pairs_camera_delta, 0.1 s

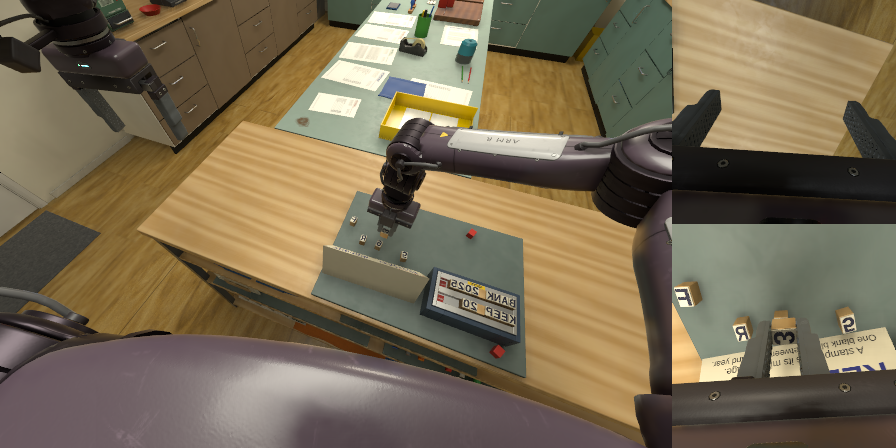R 135 14 680, -1 54 84, 89 38 -24, 21. L -319 -164 426, 0 56 83, -98 -16 11, 110. Base. Camera 661, 0 -55 -83

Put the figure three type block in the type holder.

R: position x=+31 y=+19 z=-45 rotation rx=-0.5 ry=-11.6 rz=-17.5 grip=-9 | L: position x=+0 y=+0 z=+0 rotation rx=+0.1 ry=-0.1 rz=+0.0 | base forward=+0 left=+0 turn_left=+0.0
